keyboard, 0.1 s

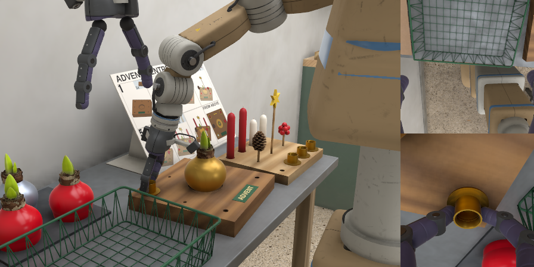R -118 409 877, -26 96 6, -21 0 -98, 21, tips 0 -19 144, 0 19 145. L -119 126 599, 0 100 0, 46 0 89, 126, tips 0 75 146, 0 -74 147. Base. Camera 464, 0 31 95, 100 0 0

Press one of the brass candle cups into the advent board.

R> r2 x15
